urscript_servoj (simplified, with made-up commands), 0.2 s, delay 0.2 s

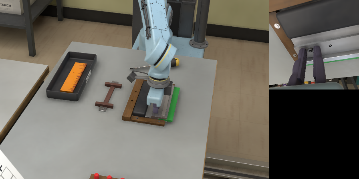R joints 1 42 20 78 -36 74 -90, 647 104 32, 0 0 -100, -100 0 0, 14. Torso joints 412. Camera 1795 258 903, -80 -16 -57, -21 98 3
servoj([0.0231, 0.7332, 0.3455, 1.3616, -0.6202, 1.2857, -1.5640])
rq_move(204)
set_torso([0.412])

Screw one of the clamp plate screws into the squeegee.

servoj([0.1268, 0.7663, 0.5200, 1.3584, -0.7675, 1.3181, -2.3533])
